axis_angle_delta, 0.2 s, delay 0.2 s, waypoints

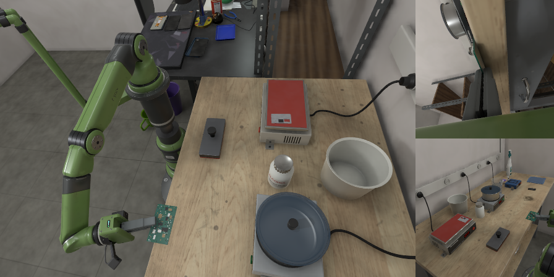R 443 -208 2, 42 91 0, 0 0 -100, 1. Camera 713 -138 616, -54 25 -80, 57 81 -12

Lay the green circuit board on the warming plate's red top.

position: 0.0 0.0 3.7; gripper: 0.0
